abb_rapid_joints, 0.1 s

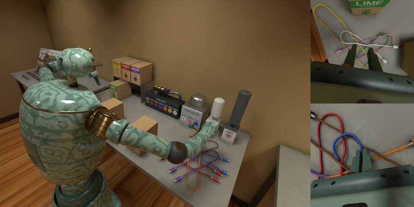R joints 64 65 -52 65 140 -112 -68, 500 -467 16, -8 49 -87, 99 15 0, 5. L joints 129 78 -104 111 127 -102 45, 491 393 196, 23 -8 -97, -34 -94 0, 28. Torso joints 221. Base. Camera -184 -696 732, 70 50 -51, 60 -80 4
T_ROB_R: MoveAbsJ [63.8,64.9,-52.1,64.5,140.3,-111.9,-68.2], vmax, fine, tool0;
T_ROB_R: g_MoveTo 4.9;
T_ROB_L: MoveAbsJ [129.0,78.3,-104.0,111.3,127.2,-101.8,44.8], vmax, fine, tool0;
T_ROB_L: g_MoveTo 28.1;
Set_torso [221.0];
Set_base [0.0,0.0,0.0];

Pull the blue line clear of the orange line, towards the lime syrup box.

T_ROB_R: MoveAbsJ [64.1,65.3,-52.1,65.5,140.7,-112.1,-67.2], vmax, fine, tool0;
T_ROB_R: g_MoveTo 0.0;
